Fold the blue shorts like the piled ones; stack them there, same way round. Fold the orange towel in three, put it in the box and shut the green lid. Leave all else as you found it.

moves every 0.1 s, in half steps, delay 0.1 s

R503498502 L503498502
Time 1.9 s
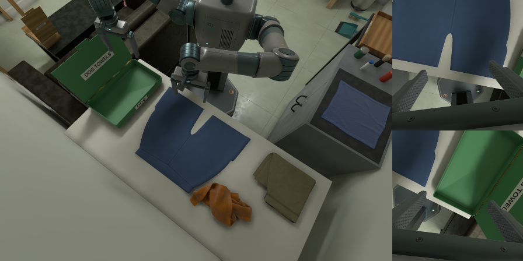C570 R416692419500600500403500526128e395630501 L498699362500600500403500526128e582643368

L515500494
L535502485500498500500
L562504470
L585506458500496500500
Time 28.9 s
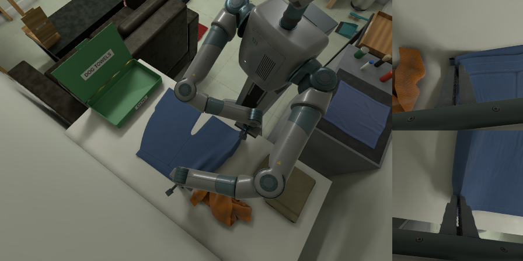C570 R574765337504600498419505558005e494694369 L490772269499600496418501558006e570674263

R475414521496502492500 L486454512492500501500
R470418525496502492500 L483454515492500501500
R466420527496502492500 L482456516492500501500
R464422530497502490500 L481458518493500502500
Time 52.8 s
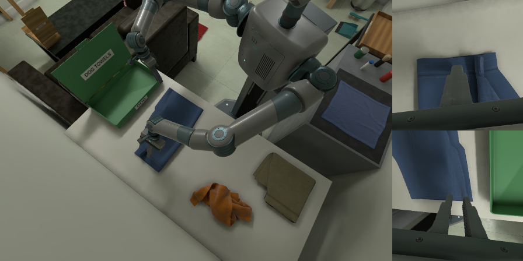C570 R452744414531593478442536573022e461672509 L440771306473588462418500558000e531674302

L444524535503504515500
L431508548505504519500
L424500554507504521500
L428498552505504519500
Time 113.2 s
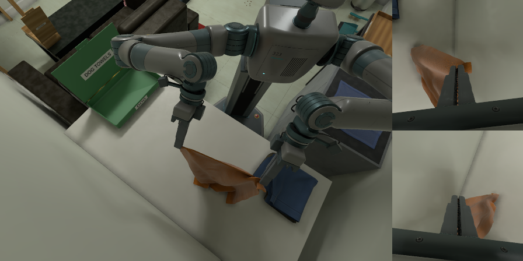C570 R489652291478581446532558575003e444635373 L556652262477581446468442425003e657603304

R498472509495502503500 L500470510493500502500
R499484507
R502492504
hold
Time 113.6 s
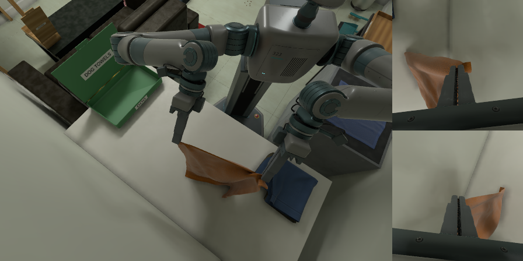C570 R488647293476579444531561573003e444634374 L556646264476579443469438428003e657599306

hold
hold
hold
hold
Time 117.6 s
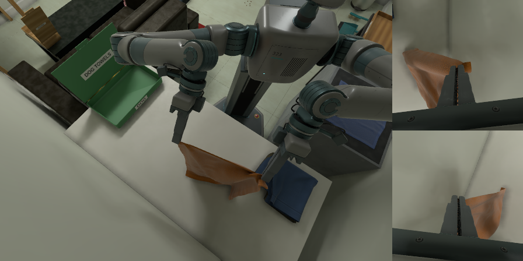C570 R488647293476579444531561573003e444633374 L555646264476579443469438428003e657599306

hold
hold
hold
hold
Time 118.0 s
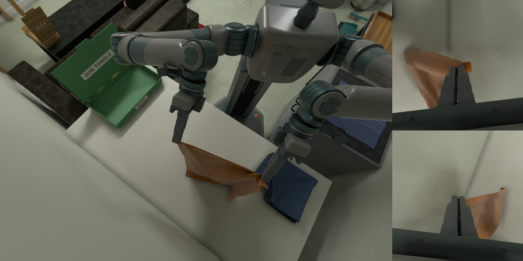C570 R488647293476579444531561573003e444633374 L555646264476579443469438428003e657599306

hold
hold
hold
hold
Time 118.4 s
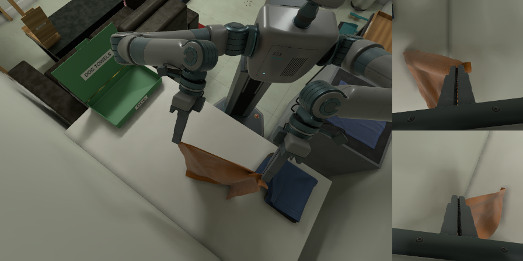C570 R488647293476579444531561573003e444633374 L555646264476579443469438428003e657599306

hold
R500482503 L500482500
R498466503496502502500e503484502 L494466498497502500500
R496448502495504503500 L488448496496504502500
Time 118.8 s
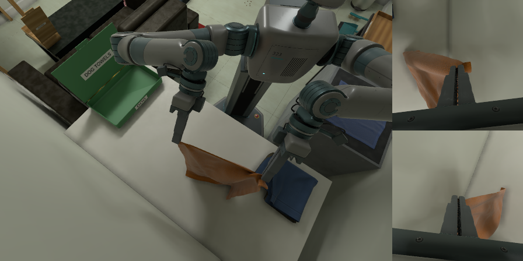C570 R488646293476579444531561573003e444633374 L555646264476579443469438428003e657599306

R492438501495506503500e508466499 L482438493493506502500
R489434501493508502500e509464502 L477432490492508504500
R484434500493508502500e508460509 L476436486492508504500
R483444499492508504500e506462515 L472444483492508504500
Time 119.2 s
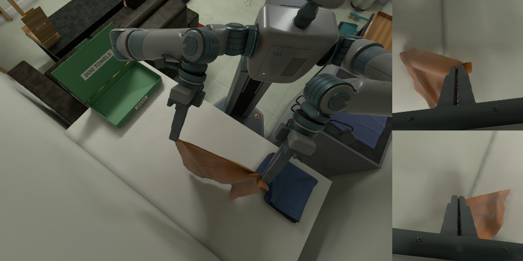C570 R486637292473577442532564570003e446628374 L552637262473577442467436430003e655596308

R481450498492508504500e506470512 L469452481492506504500
R480460497492508504500 L466460478492508504500
R477466494492508504500 L462466477493508505500
R473472492493508505500 L460470473493508505500
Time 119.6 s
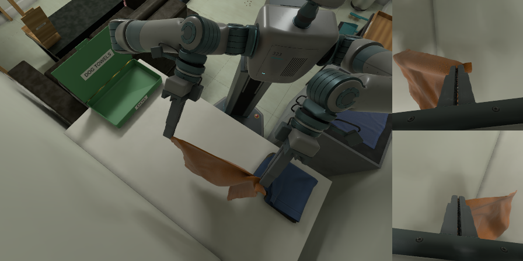C570 R483629292469574441534567566003e447623376 L547629259470575441466433434003e651595309

R469472488493510505500 L458474472493510505500
R467474487493510505500 L455476467492510504500
R463476486492510504500 L452476464491510505500
R460480483492510504500 L447478463491508505500
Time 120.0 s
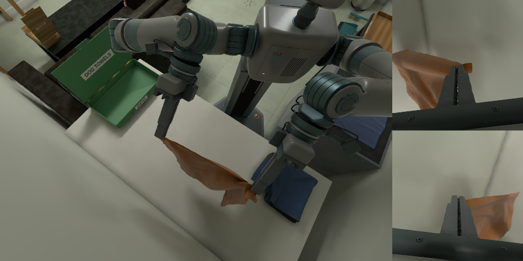C570 R477625290465572440536570562003e447622376 L540625254465572440464431438003e645596310

R455482482492510504500 L446480462491508505500
R457486481493508505500 L446486462493508505500
R459488480495508503500 L450488463493508505500
R467492484495506503500 L459492468495508503500
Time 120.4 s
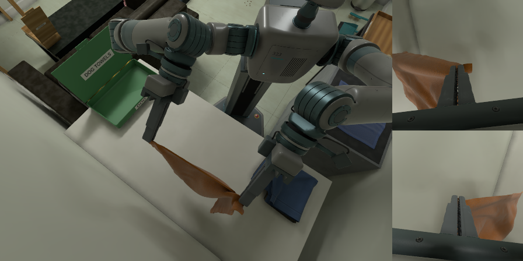C570 R470622286460569439538573557003e446623377 L530622247461569439463428442003e636599310

R474494487496506502500 L470494476
R487494494 L484496488496504502500
L494496495
hold
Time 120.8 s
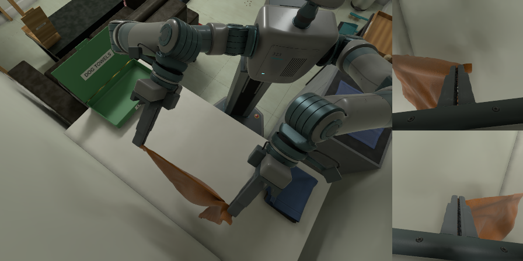C570 R465622283458567439539574555003e446624376 L524622242458567440461426445003e630602311

R503496502
hold
hold
hold
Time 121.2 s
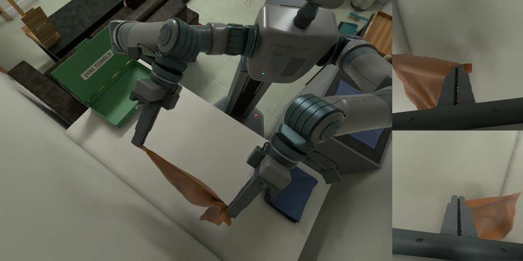C570 R465621283457567439539574555003e446624376 L524621242457567439462426445003e630602310

hold
hold
L506496502
R507496501 L509496502 B500500499
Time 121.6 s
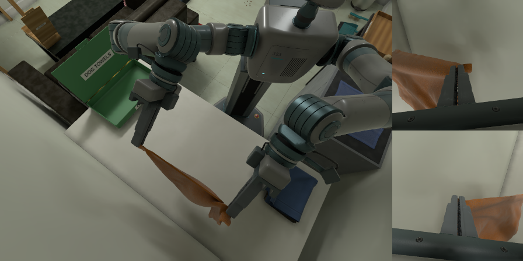C570 R464621283457567439539574555003e446624376 L523621242457567439462426445003e630602310

R511496496500498500500 L511496499500498500500 B500500497
R513496493 L515496497 B500500495
R516498487500496500500 L522498495499496502500 B499500494
R519498482 L527498491497496500500 B499500492
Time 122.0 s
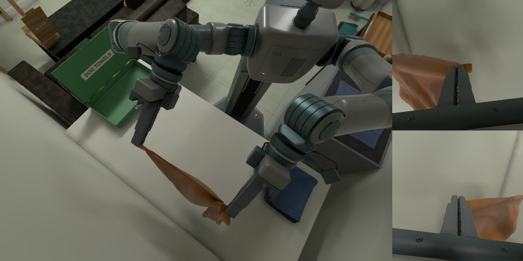C570 R464621284457567439539574555003e446623377 L523621242457567439461426445003e629602310

R526496480499496502500 L534496489497496500500 B499500490
R531496474499494502500 L540496486500494500500 B499500489
R535496469499494502500e513486477 L543498481500494500500 B499500488
R537498466498494499500e514488473 L549498480500492500500 B499500486
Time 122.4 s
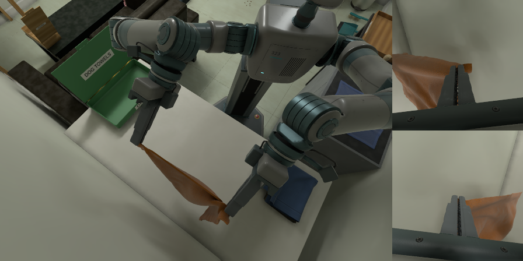C570 R464621284457567439539574555003e446622379 L523621243457566439461425446003e630601309

R541496461498492499500e516486470 L553498478500492500500 B499500484
R544496458498492499500 L557496476500492500500 B499500483
R546496455499490502500 L561496475500492500500 B498499482
R551498451499490502500 L565498473500490500500 B498499481
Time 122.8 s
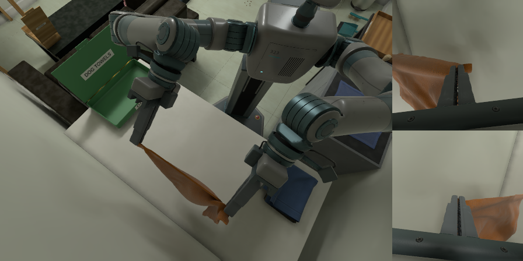C570 R463621284457567440539574554003e447620382 L522621243457567439461426446003e630601306

R553498450499490502500 L569498471498490499500 B498500480
R555496447498490499500 L571498469498488499500 B499500479
R560496443498488499500 L576496466500488500500 B498500478
R560496441498488499500 L577496464500488500500 B498500477
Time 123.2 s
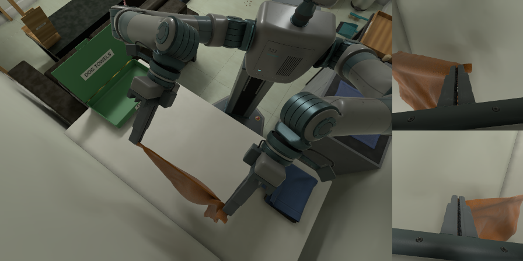C570 R463621285456567440539574554003e448618385 L521621243457567440461426446003e631601303

R560498441499488502500 L579498465500488500500 B498500477
R563494440499488502500 L581496465498488499500 B498500476
R564496439499488502500 L583498464500488500500 B498500476
R565496437498488499500 L583498464500488500500 B498500476
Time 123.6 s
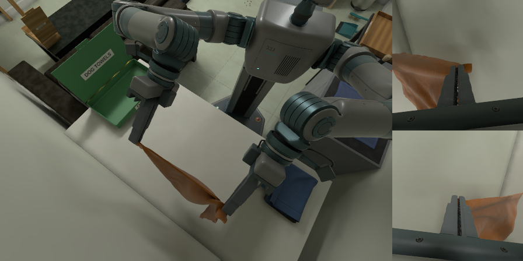C570 R462621285456567440539574554003e450616388 L521621243457567440461426446003e631600300

R565498434498488499500 L584498462499488502500 B498499476
R564498436500486500500e531488445 L582498461500488500500 B498500475
R564496436499486502500 L581498462500486500500 B498500476
R564496439499488502500 L581498462498488499500 B498500476
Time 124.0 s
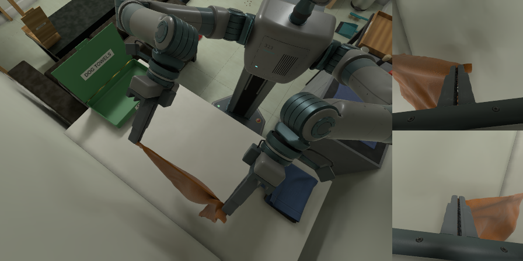C570 R462622286456567440540574554003e452614391 L521621243456567440461425446003e632600296

R564496439497488500500 L583496464498488499500 B498499477
R561498439497488500500 L580498464500488500500 B498500477
R560498441498488499500 L576498466500488500500 B498500478
R559498442500488500500 L573498466500488500500 B498500478
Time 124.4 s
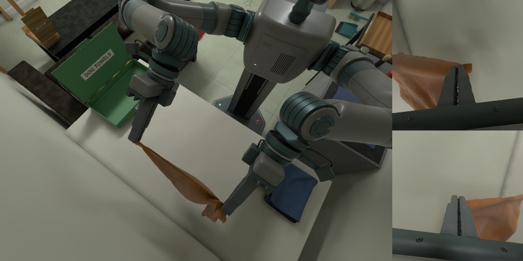C570 R462621286456567440539574554003e455612394 L521621243456567440461426446003e632601293

R556496445500490500500 L573496466500488500500 B498500479
R552496447499490502500 L568496470500490500500 B499500481
R550496450497490500500 L566496471499490502500e543500494 B499500482
R547496453497490500500 L561498472497490500500 B499500483
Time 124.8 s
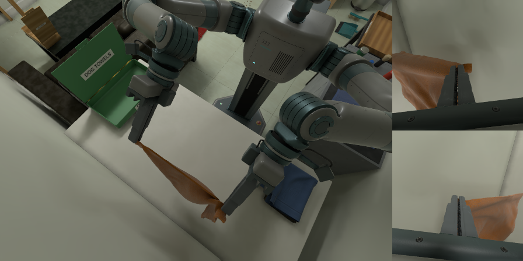C570 R462621286456567440539574554003e458611396 L521621243456567440461426446003e632601290

R544498458500492500500 L556498475498492499500 B498500484
R541496461500492500500 L551498477498492499500 B498499485
R536498465500494500500 L546498481500494500500 B499499487
R532498469497494500500 L542498482500494500500 B499500488
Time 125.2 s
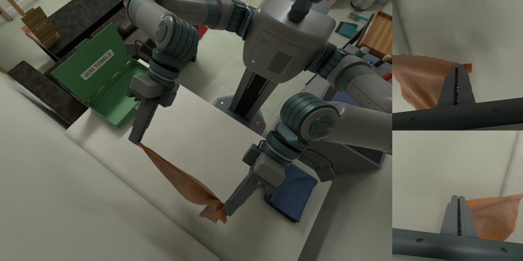C570 R463621285456567440539574554003e461610398 L521621243456567440461425446003e632601288

R527500473 L537498483500494500500 B499500490
R526498477499496502500 L532498485 B499500492
R521496483500496500500 L527496491499496502500 B500500494
R517496488500496500500 L521496493 B500500494
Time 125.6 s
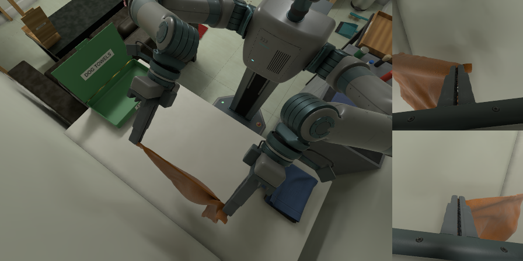C570 R463621285456567440539575554003e462610398 L522621243457567440461426446003e632601287

R512498492 L514496496
R505498497 L508498499
hold
hold
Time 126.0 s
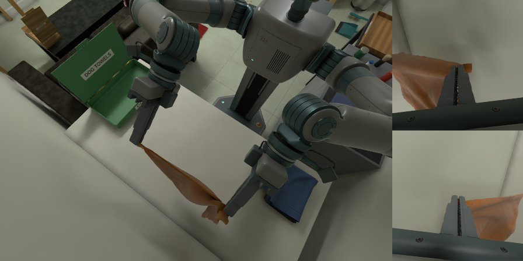C570 R463621284457567439539574554003e463610398 L522621243456567439461425446003e633602286

L503496502
hold
hold
hold
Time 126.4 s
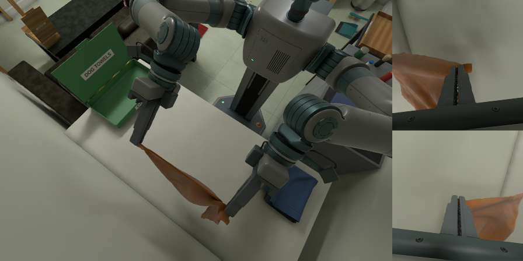C570 R464621284457567439539574554003e463610398 L522621242456567439461425446003e633602286

hold
hold
hold
hold
